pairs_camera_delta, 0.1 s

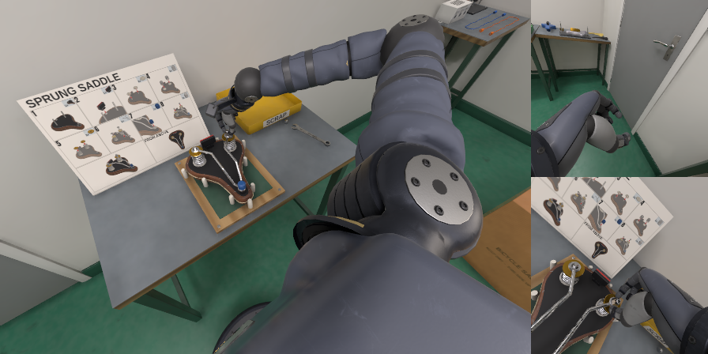R -119 -143 708, 0 59 80, -71 -57 42, 8, tips 17 30 124, 15 62 126, 6 45 75, -10 40 67, -21 39 59. L -566 281 391, -32 -14 94, 90 -35 26, 19, tips 15 -23 125, 15 -70 125, 7 -44 74, -10 -41 66, -21 -39 60. Base. Head -50 53. Camera 1412, 0 -59 -80

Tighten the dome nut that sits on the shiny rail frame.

R: position x=+0 y=+0 z=+0 grip=+1 thumb thumb_x=-9 thumb_y=+1 thumb_z=+0 index index_x=+8 index_y=+0 index_z=+0 middle middle_x=+0 middle_y=-1 middle_z=-1 ring ring_x=+0 ring_y=+0 ring_z=+0 little little_x=+0 little_y=+0 little_z=-1 | L: position x=+0 y=+0 z=+0 grip=+1 thumb thumb_x=+0 thumb_y=-1 thumb_z=+0 index index_x=-1 index_y=+0 index_z=+0 middle middle_x=+0 middle_y=+0 middle_z=+0 little little_x=+0 little_y=+0 little_z=+0 | base forward=+0 left=+0 turn_left=+0.0 | head pan=+0.1 tilt=+0.0
